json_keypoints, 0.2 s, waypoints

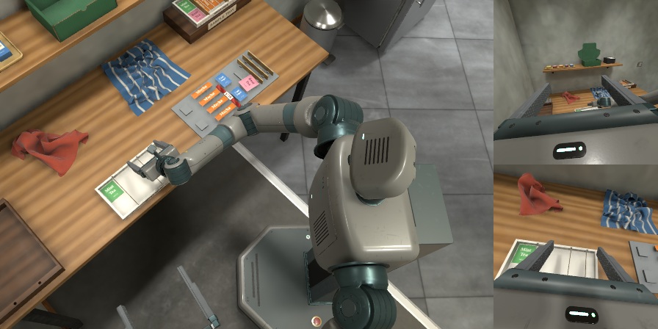R 644 -342 100, 52 -54 -66, -73 -69 -1, 109. L 525 197 589, 51 -86 -7, -85 -52 11, 128. Base. Camera 409 315 1496, -9 -40 -91, -100 4 8
{"right": {"points": [581.0, -276.5, 178.6, 690.4, -297.3, 100.0, 596.8, -386.1, 99.1]}, "left": {"points": [463.8, 299.8, 597.3, 462.5, 158.8, 597.5, 588.1, 235.3, 580.5]}, "base": [0.0, 0.0, 0.000]}

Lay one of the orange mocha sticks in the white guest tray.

{"right": {"points": [524.5, -322.4, 185.8, 636.1, -344.8, 110.2, 541.3, -434.7, 109.9]}, "left": {"points": [463.9, 299.8, 597.4, 462.7, 158.8, 597.3, 588.2, 235.4, 580.4]}}
